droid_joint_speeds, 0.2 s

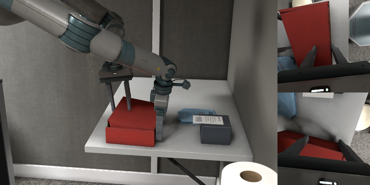R joints 65 15 -98 54 91 -58 39, 684 -75 46, -5 23 -97, -3 -97 -23, 115. L joints 53 16 -88 99 46 -87 -7, 517 -6 92, 14 0 -99, -99 0 -14, 56. Torso joints 898. Base. Camera 768 -1348 634, -13 94 -33, 99 13 0

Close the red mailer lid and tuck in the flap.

[0.00, 0.00, 0.00, 0.00, 0.00, 0.00, 0.00, 0.10, 0.00, -0.04, 0.04, -0.15, 0.17, 0.01, -0.12, 0.56, 0.000, 0.000, 0.000, 0.00]
